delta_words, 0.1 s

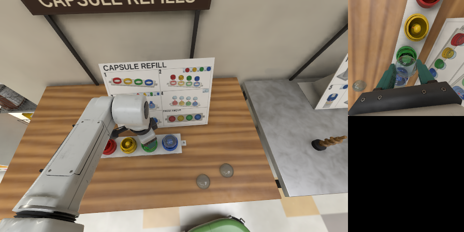R -102 520 176, 1 100 0, -53 0 85, 55. Base. Head -15 62. Camera 609, 0 88 47, 100 0 0

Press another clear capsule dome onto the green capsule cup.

R left 5 down 7 near 1 tipaway 0 close 11 B500500500 E500499
